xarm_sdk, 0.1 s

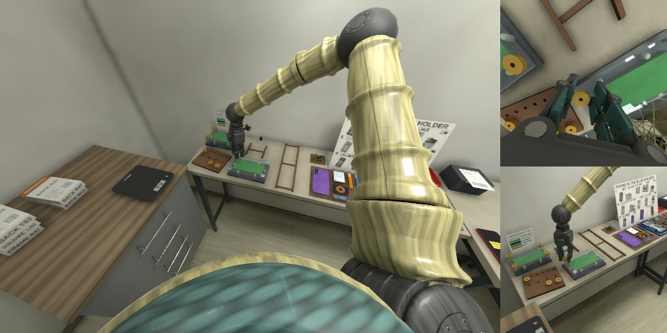R 789 -186 70, 0 0 -100, -100 -9 0, 31. Base. Head -19 46. Camera 127 -27 664, 66 -23 -72, -33 -95 0
arm.set_servo_cartesian([789.5, -186.0, 69.6, -180.0, 0.2, -84.7])
arm.set_gripper_position(238)
base.move(0.0, 0.0, 0.0)
head.move(-19.0, 46.0)

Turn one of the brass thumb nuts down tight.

arm.set_servo_cartesian([795.1, -186.4, 69.1, -180.2, 0.0, -84.8])
arm.set_gripper_position(232)
head.move(-18.8, 46.0)
